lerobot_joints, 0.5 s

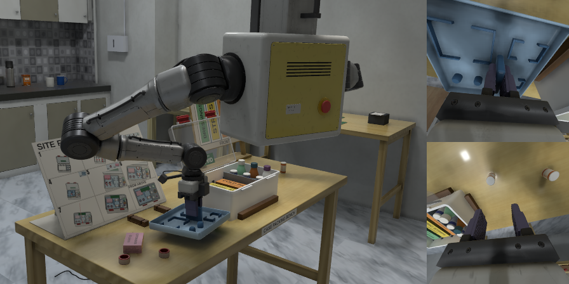R joints 82 62 -101 105 82 -73 34, 483 -353 178, 0 0 -100, 18 -98 0, 50. L joints 57 43 -116 140 39 -80 135, 193 156 67, -5 -2 -100, 47 -88 -1, 12. Torso joints 406. Base. Camera -896 827 588, 81 -54 -23, -55 -83 3
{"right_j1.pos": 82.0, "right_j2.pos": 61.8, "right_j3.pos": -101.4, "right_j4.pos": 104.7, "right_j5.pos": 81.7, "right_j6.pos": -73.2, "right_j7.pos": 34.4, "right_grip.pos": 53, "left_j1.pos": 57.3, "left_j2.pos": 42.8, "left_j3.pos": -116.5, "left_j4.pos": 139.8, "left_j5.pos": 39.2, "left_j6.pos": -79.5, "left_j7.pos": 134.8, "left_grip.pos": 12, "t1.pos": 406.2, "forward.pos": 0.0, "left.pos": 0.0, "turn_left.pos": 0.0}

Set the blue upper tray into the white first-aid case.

{"right_j1.pos": 82.0, "right_j2.pos": 61.8, "right_j3.pos": -101.4, "right_j4.pos": 104.6, "right_j5.pos": 81.7, "right_j6.pos": -73.2, "right_j7.pos": 34.3, "right_grip.pos": 53, "left_j1.pos": 68.9, "left_j2.pos": 41.7, "left_j3.pos": -101.9, "left_j4.pos": 141.4, "left_j5.pos": 74.1, "left_j6.pos": -78.2, "left_j7.pos": 138.7, "left_grip.pos": 0, "t1.pos": 406.6, "forward.pos": 0.1, "left.pos": 0.0, "turn_left.pos": 0.0}
